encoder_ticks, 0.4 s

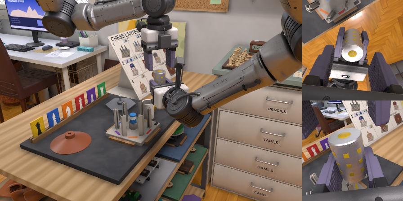R joints 45 20 -125 89 -87 -56 138, 335 49 194, 52 86 0, 86 -52 0, 35. L joints 33 23 -70 116 40 -103 -44, 334 47 264, 0 0 -100, 86 -51 0, 56. Torso joints 672. Base. Camera -287 -407 513, 71 56 -43, 61 -79 -2
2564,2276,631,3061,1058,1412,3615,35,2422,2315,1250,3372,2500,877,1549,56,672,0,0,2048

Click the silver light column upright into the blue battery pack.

2564,2276,631,3061,1058,1412,3615,0,2404,2316,1232,3326,2473,929,1530,48,672,0,0,2048
